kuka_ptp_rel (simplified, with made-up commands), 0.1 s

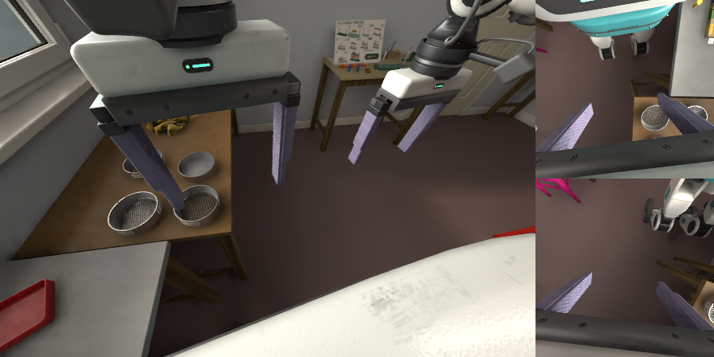R joints -13 118 23 115 -62 85 -147, 365 -363 223, 0 0 -100, 0 100 0, 128. L joints 119 10 -79 101 -59 99 -84, 306 -20 301, 0 0 -100, 0 100 0, 128. Torso joints 328. Base. Camera 145 -23 493, 62 -19 -76, -30 -95 0

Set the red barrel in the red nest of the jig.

R: PTP_REL {A1 -0.43, A2 0.33, A3 0.19, A4 -0.29, A5 0.17, A6 -0.17, A7 -0.11}
L: PTP_REL {A1 -0.13, A2 0.03, A3 -0.09, A4 -0.17, A5 -0.09, A6 0.03, A7 -0.23}
SET_base({forward -0.3, left 0.0, turn_left 0.50})
